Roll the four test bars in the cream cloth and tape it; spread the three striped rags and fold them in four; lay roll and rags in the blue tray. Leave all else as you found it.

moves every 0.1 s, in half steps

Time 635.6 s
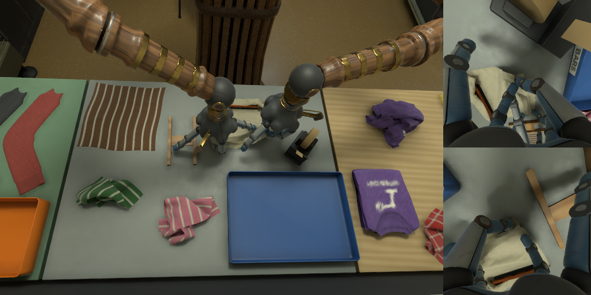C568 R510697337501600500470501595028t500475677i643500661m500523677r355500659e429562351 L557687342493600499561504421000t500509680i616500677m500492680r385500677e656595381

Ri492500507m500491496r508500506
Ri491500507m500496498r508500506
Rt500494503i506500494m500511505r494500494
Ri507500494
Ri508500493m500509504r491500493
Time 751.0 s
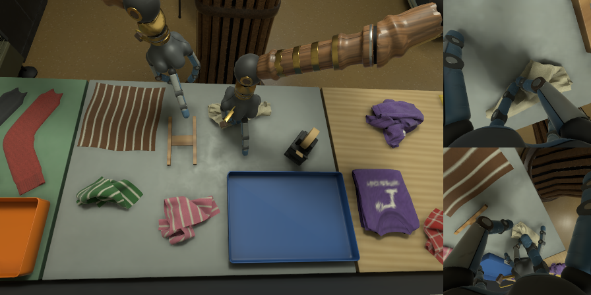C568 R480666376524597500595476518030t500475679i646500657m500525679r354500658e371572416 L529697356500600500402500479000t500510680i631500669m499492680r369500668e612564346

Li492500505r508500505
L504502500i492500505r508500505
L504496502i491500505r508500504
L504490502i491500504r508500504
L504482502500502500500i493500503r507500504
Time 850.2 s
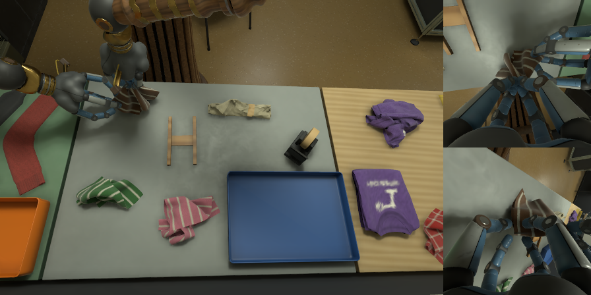C568 R419685363566573519569451447036t500472679i528500679m500528679r473500679e290587394 L440663370487599511427498432001t500512679i508501680m499491681r487499680e543549352

Rt500504500i495500500m500494500r506500500
Rt500504500i495500500m500494500r506500500
Rt500504500i495500500m500494500r506500500
Rt500505500i495500499m500494499r506500499
Rt500505500i494500499m500494499r506500499
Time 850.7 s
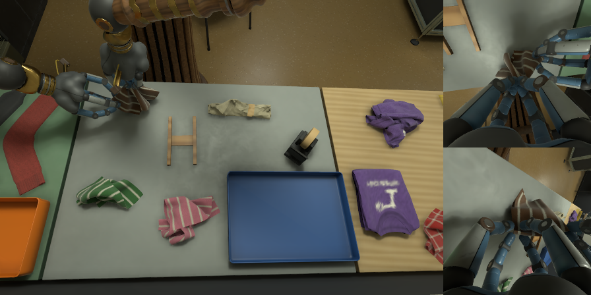C568 R419685363566573519569451447021t500479679i521500679m500519679r482500679e290587394 L440663370487599511427498432001t500512679i508501680m499491681r487499680e543549352

Rt500505500i495500500m500494500r506500500
Rt500505500i496500500m500495500r505500500
Rt500505500i495500500m500495500r505500500
Rt500505500i495500500m500494500r506500500
Rt500505500i495500500m500494500r506500500
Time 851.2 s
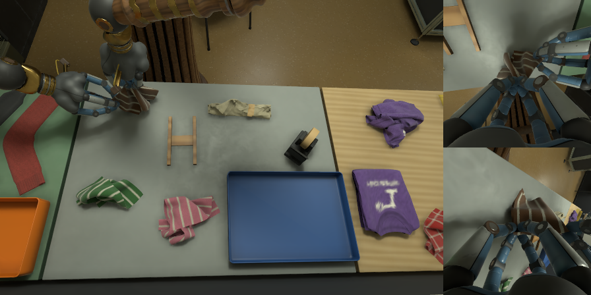C568 R419685363566573519569451447009t500485679i516499680m500514680r487500680e290587394 L440663370487599511427498432001t500512679i508501680m499491681r487499680e543549352

Rt500506500i494501500m500493499r508500500
Rt500507499i492501499m500490500r510499500
Rt500503498i490501498m501489499r505499497
Rt500510495i487500493m501486492r515499494
Rt500520489i474501483m501472480r530499484
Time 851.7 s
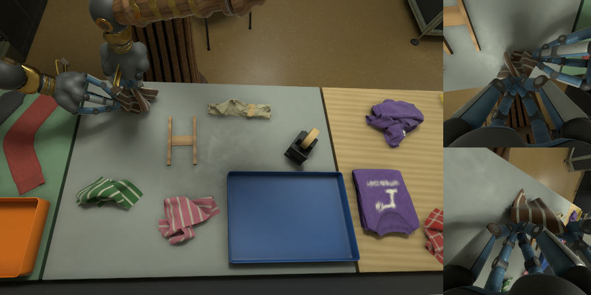C568 R419685363566573519569451447005t500487681i513498681m499512684r489501683e290587394 L440663370487599511427498432001t500512679i508501680m499491681r487499680e543549352

Rt500528483i463502472m501461469r543499473
Rt500529481i462502471m501457467r546498468
Ri464502472
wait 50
R496488505499504508500 L501498503497500501500
R490474509496508516500 L498498504495500502500
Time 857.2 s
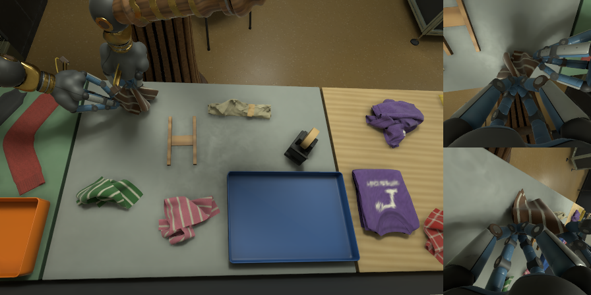C568 R418683363563575517570453446004t500489680i511498680m499513683r490502684e289585393 L440663370486599509427496432001t500512679i508501680m499491681r487499680e543549352

R485464511494510524500 L500498504492500503500
R483460515495510528500 L500498506490500502500
R482456516494510530500e502442464 L498496506488500502500
R482456518495512528500e503454473 L497496507491498501500
R483458519500512526500 L494498508499496502500
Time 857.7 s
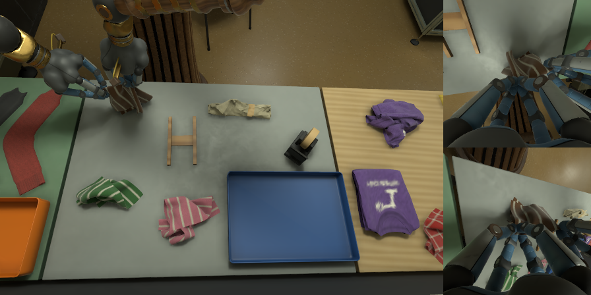C568 R412673367544590508574469440004t500489680i511498680m499513683r490502684e288569385 L439663371485599502427490432001t500512679i508501680m499491681r487499680e543551352

R484460524506510526500 L493498512507494503500
R484460528511510526500 L491496516512492503500
R484462532511508526500 L491498522512492503500
R485470535512508524500 L489498526512492503500
R485478537510508522500 L488498530512492503500
